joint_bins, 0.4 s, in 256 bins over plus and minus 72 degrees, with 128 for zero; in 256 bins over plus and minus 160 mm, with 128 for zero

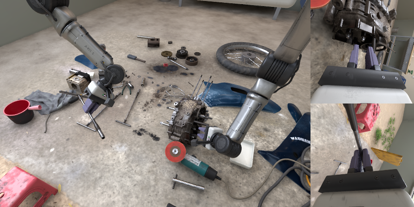R joints 21 65 -101 114 -27 -83 -130, 233 -413 342, 61 -45 -64, 51 -39 76, 8. L joints -15 -1 -18 56 43 -83 108, 38 34 152, -65 -57 -50, -58 -5 81, 21. Torso joints 11. Base. Camera 626 -1 839, -69 -24 -68, -33 94 0

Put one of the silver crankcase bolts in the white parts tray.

128 128 128 128 128 128 128 0 129 126 127 122 127 132 126 57 128 128 128 128
